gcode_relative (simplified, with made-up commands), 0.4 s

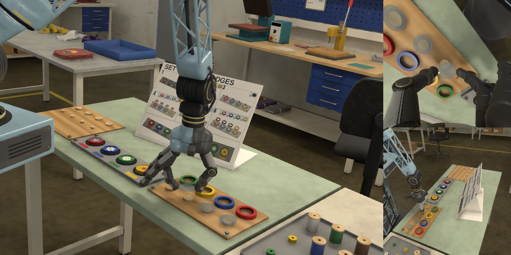R 501 -282 47, 0 0 -100, -44 90 0, 42, tips 0 -33 175, 30 116 164, 0 32 178, -30 116 164. Camera -482 -787 615, 83 43 -34, 49 -87 9

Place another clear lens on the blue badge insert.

G91 G1 X22.3 Y73.1 Z4.9 A0.0 B-0.1 C2.1 S27.1
